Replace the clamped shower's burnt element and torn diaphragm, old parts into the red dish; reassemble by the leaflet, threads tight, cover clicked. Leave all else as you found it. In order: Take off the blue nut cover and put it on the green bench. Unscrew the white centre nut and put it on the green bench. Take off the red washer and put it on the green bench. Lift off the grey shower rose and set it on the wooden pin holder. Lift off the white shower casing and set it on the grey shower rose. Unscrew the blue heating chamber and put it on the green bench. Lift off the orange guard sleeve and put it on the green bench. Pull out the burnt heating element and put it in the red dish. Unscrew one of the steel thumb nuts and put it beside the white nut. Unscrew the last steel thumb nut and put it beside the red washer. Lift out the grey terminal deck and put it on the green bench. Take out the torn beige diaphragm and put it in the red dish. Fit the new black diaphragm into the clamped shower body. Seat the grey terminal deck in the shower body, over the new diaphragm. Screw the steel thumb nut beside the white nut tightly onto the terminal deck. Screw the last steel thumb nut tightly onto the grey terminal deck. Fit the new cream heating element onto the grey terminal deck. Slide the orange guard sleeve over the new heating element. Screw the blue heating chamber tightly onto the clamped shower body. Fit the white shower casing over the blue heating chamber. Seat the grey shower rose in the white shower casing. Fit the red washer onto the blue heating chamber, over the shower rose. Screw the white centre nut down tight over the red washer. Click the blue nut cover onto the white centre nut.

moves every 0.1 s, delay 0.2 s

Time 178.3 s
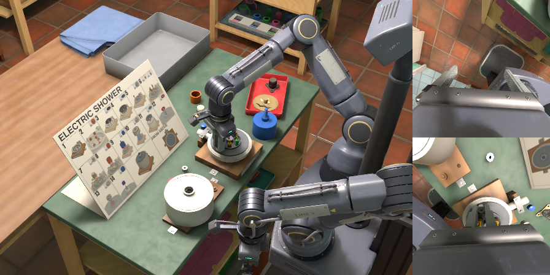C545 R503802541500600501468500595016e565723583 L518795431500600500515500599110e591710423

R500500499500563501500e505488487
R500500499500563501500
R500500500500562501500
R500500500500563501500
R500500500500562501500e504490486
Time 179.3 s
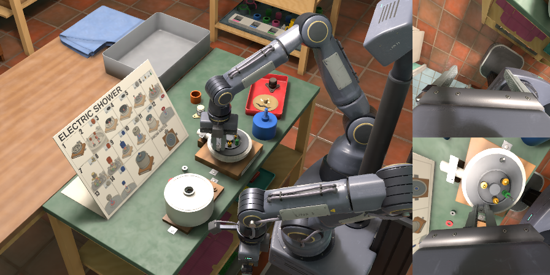C545 R503802541500600500597500476016e568712569 L518795431500600500515500599110e591710422

R501500500500538500500
R501500500500515500500
hold
hold
hold
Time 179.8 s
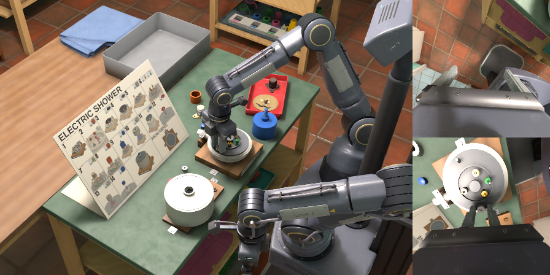C545 R503802540500600500562500421027e569709563 L518795431500600500515500599110e592710423

R501499500500475501500
R501499500500450500500
R501499500500438500500e496508518
R501500500500437500500
R501500501500438500500
R501500500500439500500
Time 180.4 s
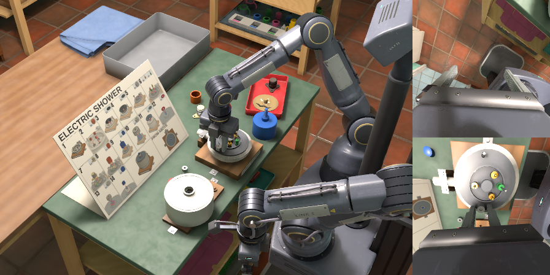C545 R503802540500600500594500466027e569711567 L518795431500600500515500599110e592710422

R500499500500438500500e496511517
R501499500500438500500
R501499501500437500500
R501500500500438500500e496513515
R501500500500437500500
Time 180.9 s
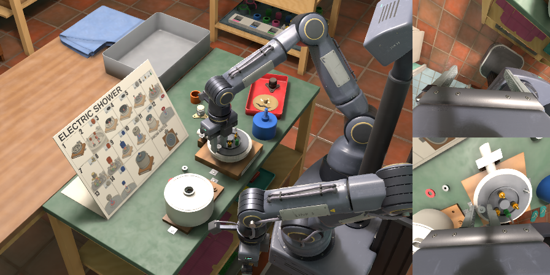C545 R503802540500600500571500570027e567716576 L518795431500600500515500599110e591710422

R501500500500438500500
R501499500500437500500e495514514
R501499500500437500500
R501499500500438500500
R501499500501437500500e494516512
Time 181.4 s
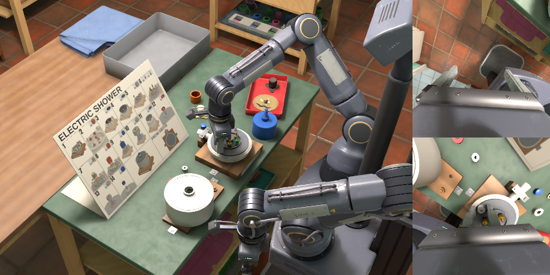C545 R503802540500600500458500591027e564724585 L518795431500600500515500599110e592710422

R501500500501437500500
R501500500500438500500
R501499500500436500500e495516511
R501499500500437500500
R501500500500437500500
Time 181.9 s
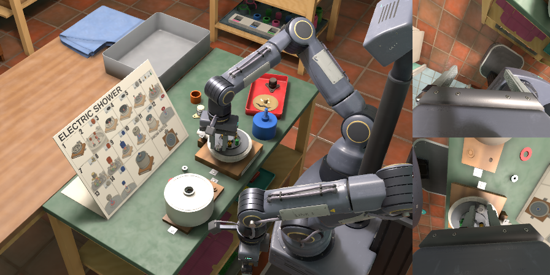C545 R503802541500600500400500501027e562732590 L518795431500600500515500599110e592710422

R501500500500437500500e494517508
R501499500500438500500
R501499500500437500500
R501499500500438500500e494516505
R501500500500437500500
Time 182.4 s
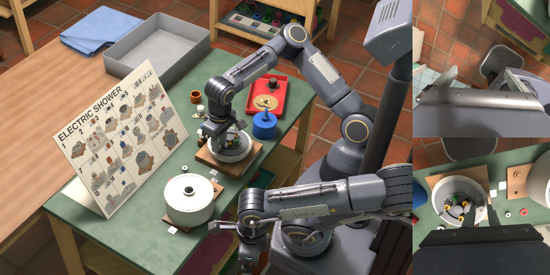C545 R503802541500600500455500410027e559740594 L518795431500600500515500599110e591710422

R500500500500438500500e494517505
R501499500500442500473
R501499500500462500500
hold
hold
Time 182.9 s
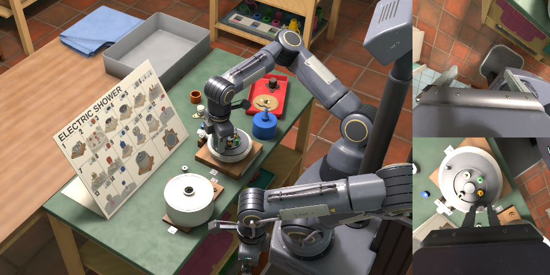C545 R503802541500600500557500418027e556747597 L518795431500600500515500599110e591710422

hold
R501500500
hold
hold
R501500500500525500500e501497499
R501500500500550500500
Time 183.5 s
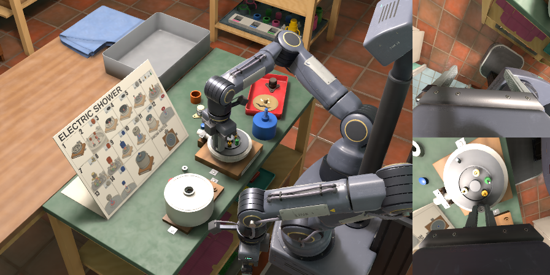C545 R503802540500600500562500421016e556747597 L518795431500600500515500599110e591710422

R501500500500561500500e505486496
R501500500500562501500
R501500500500562501500e505486495
R501500499500562500500
R501500499500562500500
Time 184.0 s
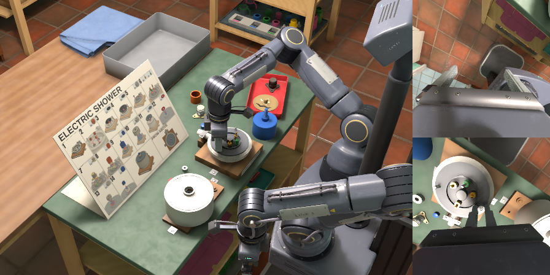C545 R502802541500600500488500401016e558742595 L518795431500600500515500599110e592710422

R501500499500563500500e505485493
R501500499500563500500
R501500499500563500500
R501500499500563500500e505484491
R501500499500562500500
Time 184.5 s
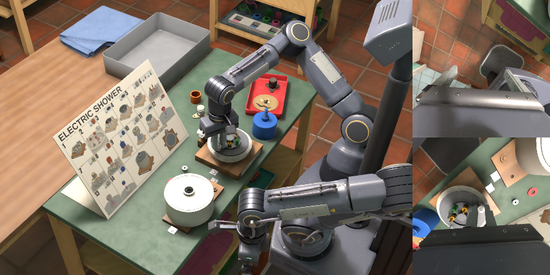C545 R503802541500600500405500467016e561734591 L518795431500600500515500599110e592710422

R501500499500562501500
R500500499500562501500e505486489
R500500499500563500500
R500500499500564500500
R500500499500564501500e504487487
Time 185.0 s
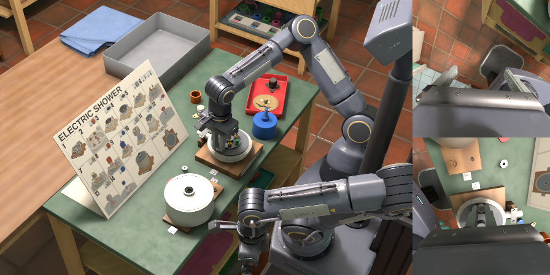C545 R503802541500600500429500570016e564726586 L518795431500600500515500599110e591710423

R500500499500562501500
R500500499500562501500
R500500499500563501500
R500500500500562501500e503489486
R500500500500562500500
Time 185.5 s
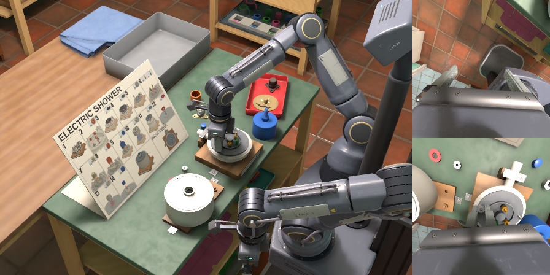C545 R503802541500600500544500590016e567717577 L518795431500600500515500599110e592710422

R500501500500563500500
R500501500500563501500
R500501500500563501500e503492485
R501501500500562501500
R501501500500563500500
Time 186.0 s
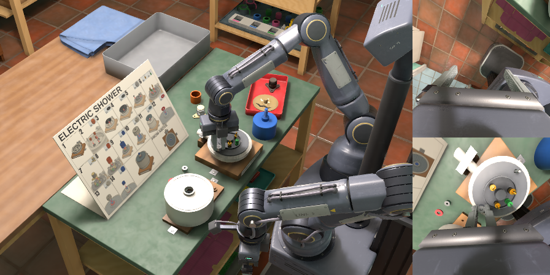C545 R503802540500600500600500500016e568712569 L518795431500600500515500599110e591710422

R501501500500558500511
R501501500500539500500
R501501500500516500500
hold
hold
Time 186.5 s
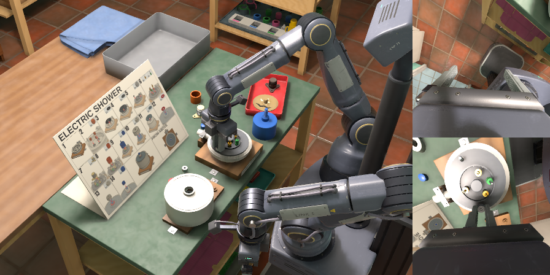C545 R502802541500600500562500421016e569709563 L518795431500600500515500599110e592710422

hold
hold
hold
R501499500500475500500e499504510
R501499500500450500500
R501499501500437500500
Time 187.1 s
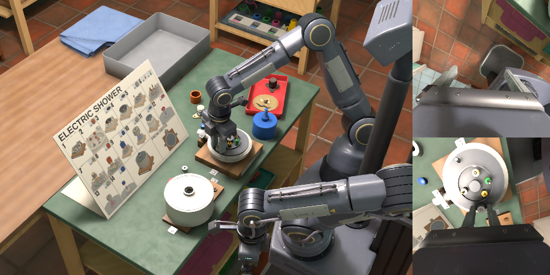C545 R503802540500600500563500423027e569710564 L518795431500600500515500599110e592710423

R501499500500438500500
R501499500500437500500e496510518
R501499500500438500500
R501500500500437500500
R501500500500437500500
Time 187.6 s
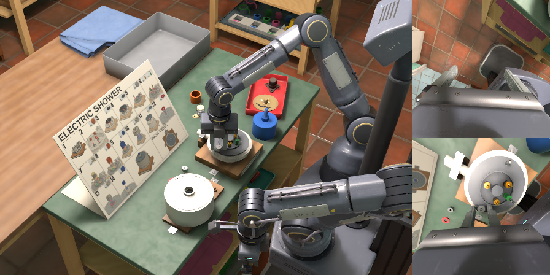C545 R503802540500600500598500521027e568714573 L518795431500600500515500599110e592710422

R501499500500437500500e496512516
R501499500500437500500
R501499500500438500500
R501500500500438500500e495514515
R501499500500438500500
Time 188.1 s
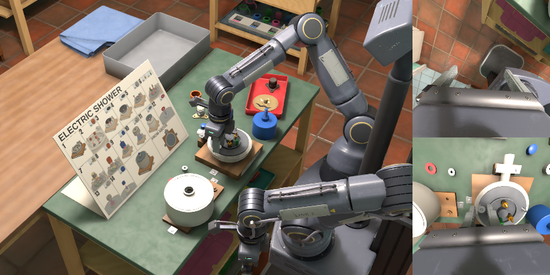C545 R503802540500600500523500597027e566720580 L518795431500600500515500599110e592710422

R501499500500438500500
R501499500500438500500e494515512
R501500500500438500500
R501500500501437500500e494517512
R501499500501438500500
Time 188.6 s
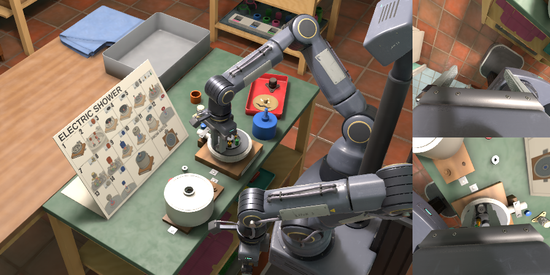C545 R503802540500600500422500563027e563727587 L518795431500600500515500599110e591710422

R501499500500438500500
R501499500500437500500e495516510
R501500500500438500500
R501499500500438500500
R501499500500438500500e495516507
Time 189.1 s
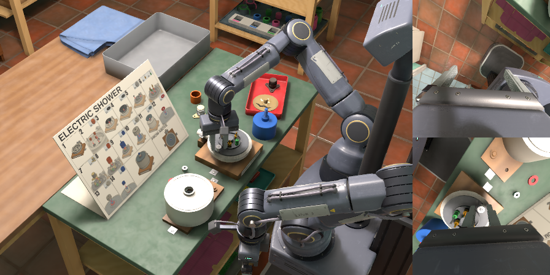C545 R503801540500600500410500457027e560736592 L518795431500600500515500599110e591710422

R501499500500437500500
R500499500500438500500e494518506
R501499500500438500500
R501500500500438500500
R501499500500442500473e495514504
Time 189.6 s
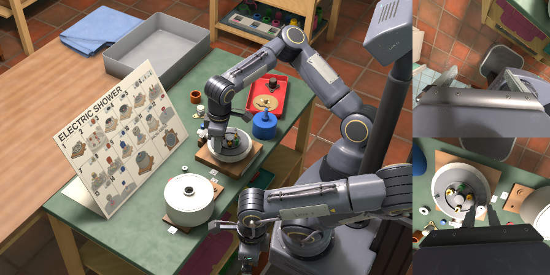C545 R503801541500600500500500400027e558744596 L518795431500600500515500599110e592710422

R501500500500463500500
R501500500500486500500
hold
hold
hold
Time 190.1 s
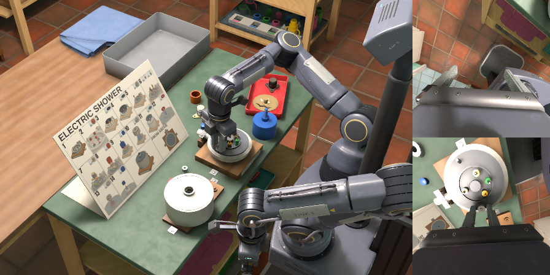C545 R503801541500600500562500422016e556748597 L518795431500600500515500599110e591710422

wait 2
R501499500500525501500
R501499500500550501500e504488497
R501499500500562500500
R501499500500563500500e505485495
R501499500500562500500
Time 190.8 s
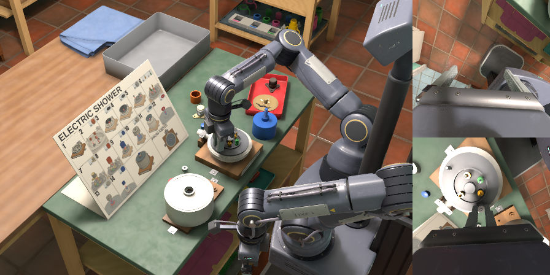C545 R503801541500600500521500402016e558744596 L518795431500600500515500599110e591710422

R501499499500562500500e505485494
R501499499500563500500
R501499499500561500500e505485493
R501499499500562500500
R501499499500562500500e505485492
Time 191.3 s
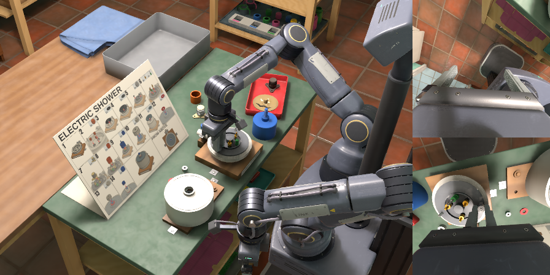C545 R503802541500600500429500430016e560737593 L518795431500600500515500599110e592710422

R501499499500563500500
R501499499500562500500
R501499499500563500500e505485489
R501499499500562500500
R500499499500562500500
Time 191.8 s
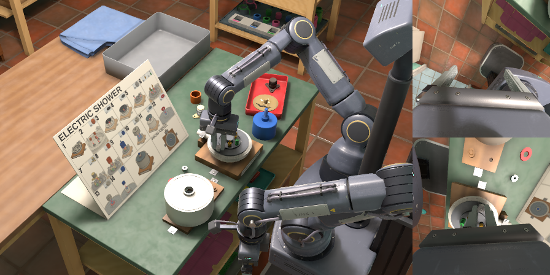C545 R503802541500600500410500544016e563727587 L518795431500600500515500599110e591710423

R500499499500563500500e504486488
R500499499500562501500
R500499499500563501500
R500499499500563500500e504488486
R500499499500563500500
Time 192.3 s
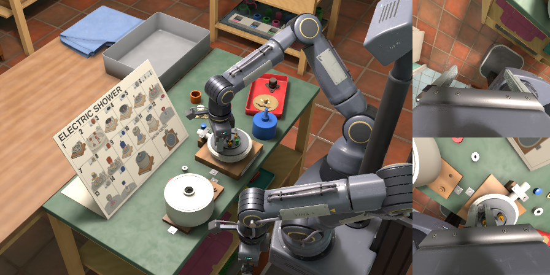C545 R503802541500600500489500599016e565721582 L518795431500600500515500599110e591710423

R500499499500563500500
R500499500500562500500e504489486
R500499500500563500500
R501500500501562500500
R501500500501563500500e503491484
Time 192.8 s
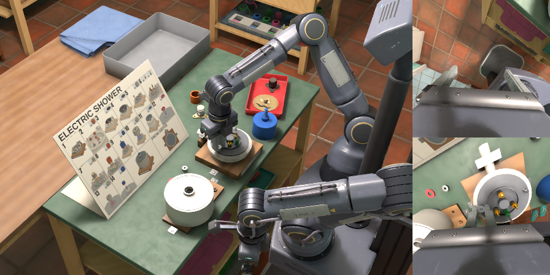C545 R503802541500600500590500543016e568714573 L518795431500600500515500599110e591710422

R501500500500562500500
R501500500500562501500
R501500500500559500500
R501500500500547500500
R501500500500532500500e502494485
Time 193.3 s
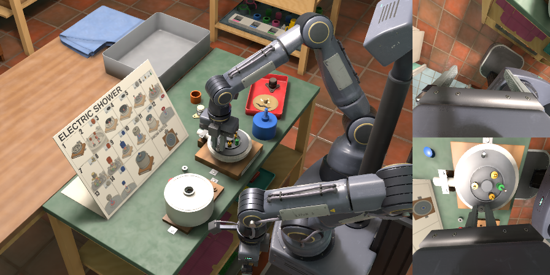C545 R503802541500600500578500437016e569709564 L518795431500600500515500599110e591710423

R501500500500521500500e502494483
R501500500500515500500
R501500500501508500500
Re501498494
hold
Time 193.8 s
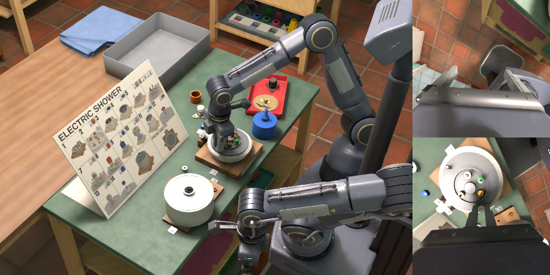C545 R503802541500600500540500409016e570707558 L518795431500600500515500599110e591710423

hold
R501500499500510500500e502496484
R501500499500517500500e503493466
R501500499500514500500
Re501498487
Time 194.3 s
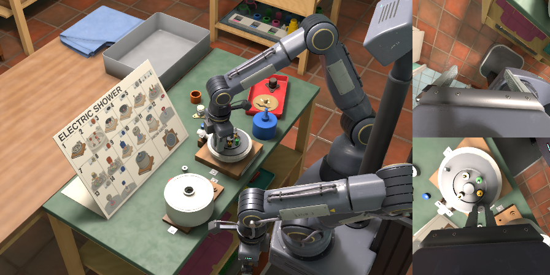C545 R503802541500600500536500407016e570706555 L518795431500600500515500599110e591710422

hold
hold
R501499500500500500500
hold
hold
hold
R501499500500500500512
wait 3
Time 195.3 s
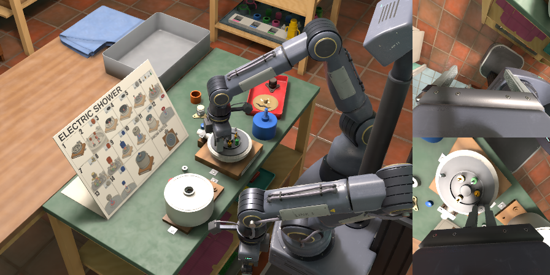C545 R502802541500600500525500403016e571705547 L518795431500600500515500599110e591710422

hold
hold
R501499501500499500500
R501491500500490500500e504498497
R501481500500476500500e508496499
R501474499500460500500
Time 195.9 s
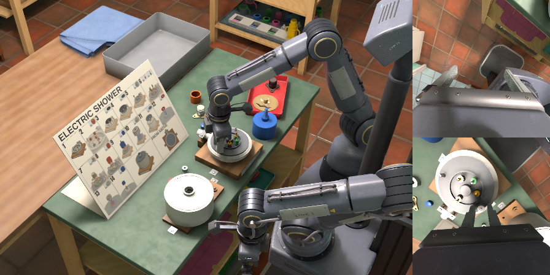C545 R503801541500600500527500404028e571705547 L518795431500600500515500599110e591710422

R500472500500450500500
R494481499500445500500
R486491496499443500500
R481502494500443500500
R479507494500443500500
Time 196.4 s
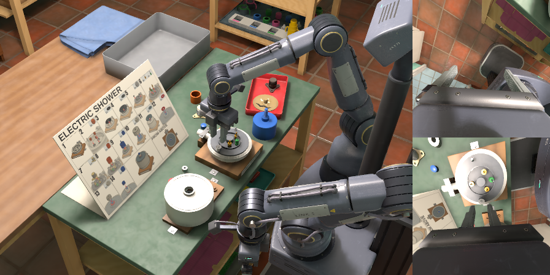C545 R501790540500600501588500452028e572705552 L518795431500600500515500599110e592710422

R480510494500441500500
R481510495500443500500
R481511495500442500500
R481511495500442500500
R481513494500441500500
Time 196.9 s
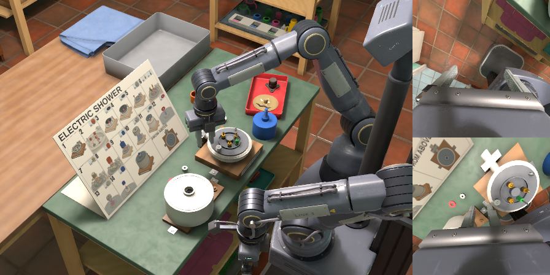C545 R490794537500600500587500550028e561713557 L518795431500600500515500599110e592710422

R482514494500441500500
R482516495500443500500e478524509
R481519495500443500500
R485522496500451500500
R490523497500461501500
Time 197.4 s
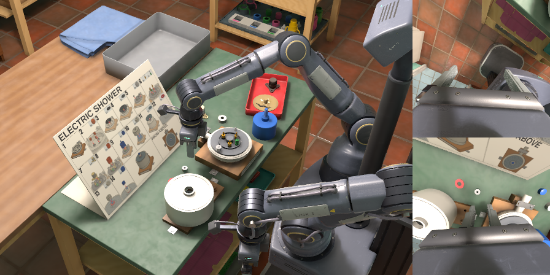C545 R481801534500600500510500599028e552722560 L518795431500600500515500599110e592710423

R496515498499477501500
hold
R501500500
R501499500500500500500
hold
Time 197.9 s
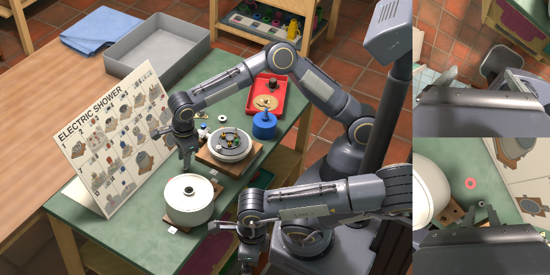C545 R476810533500600500454500589028e546730562 L518795431500600500515500599110e591710422

R501499500
R502504501
R502511502
R501516502
R501516501
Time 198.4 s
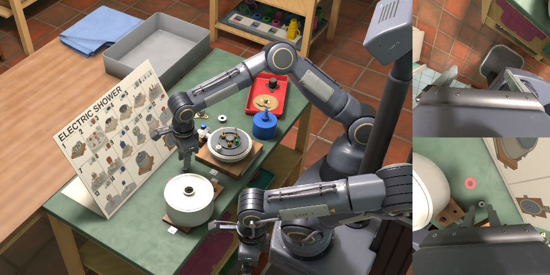C545 R476812533500600500454500589028e545731562 L518795431500600500515500599110e591710422

R501514500
R502510500
R501505500
hold
hold
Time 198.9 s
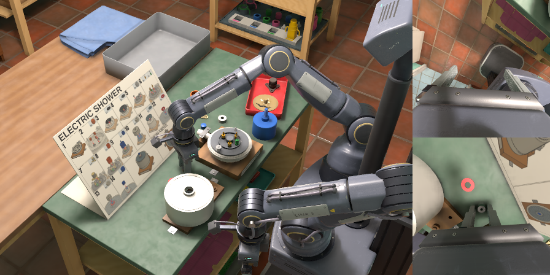C545 R476818533500600500454500589028e544733562 L518795431500600500515500599110e591710422

R501499500500500501472
hold
R502499501
hold
hold
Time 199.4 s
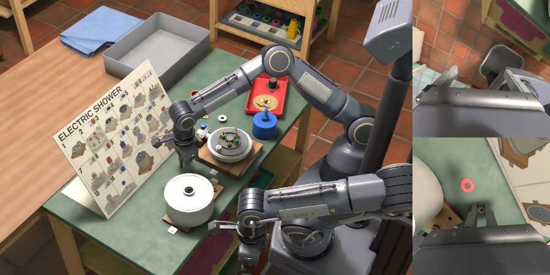C545 R476819533500600500454500589016e544733562 L518795431500600500515500599110e591710422

R501499500
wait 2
R503488502500494500500
R507475504501486500500
R514462509500472500500
R521456514500458500500
R524454518500450500500
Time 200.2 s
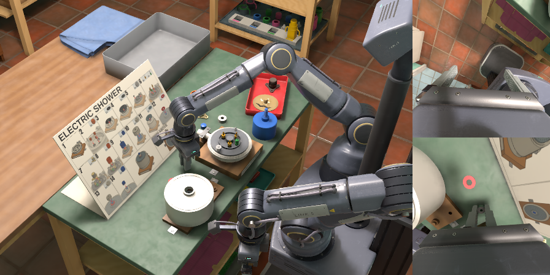C545 R477814534500600500446500584016e546731563 L518795431500600500515500599110e591710422

R526455518500446500500e526485525
R526459517500444499500e525489524
R526463517501445499500e524491522
R526464518501444500500
R526467519500445500500
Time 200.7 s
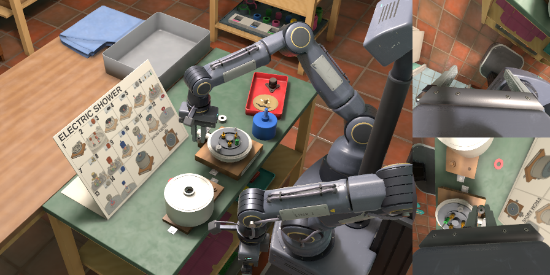C545 R490790543500600500400500503016e562721577 L518795431500600500515500599110e591710422

R528469520500444500500
R531471521500443500500
R534477523500444500500
R535487524500446499500
R532507523501447499500e528505524
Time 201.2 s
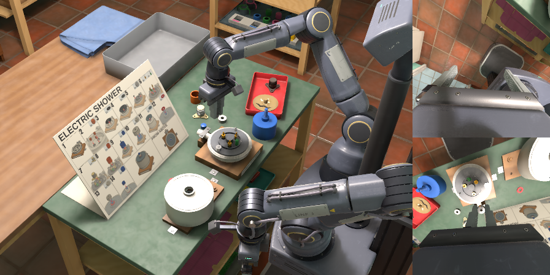C545 R504774553499600500443500418016e577717587 L518795431500600500515500599110e591710422

R525527518500451500500
R516540511500456500500
R509544505500463499500e495530527
R504539501500475500500e488534525
R501530501500489500500e491525517
